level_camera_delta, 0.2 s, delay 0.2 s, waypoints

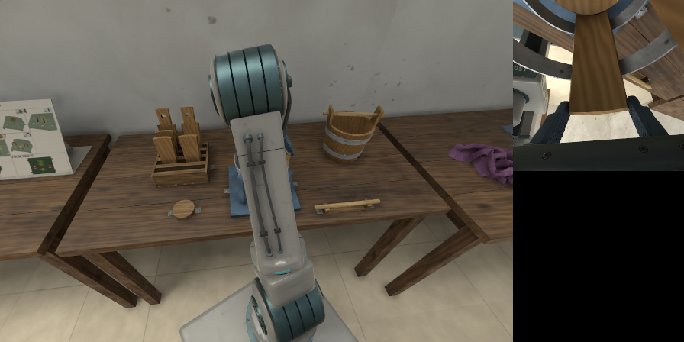R 91 466 516, 51 76 -40, 62 -1 79, 74. Base. Camera 678, 0 71 70, 100 0 0

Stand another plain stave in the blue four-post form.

R499525501500500502486 B500500500
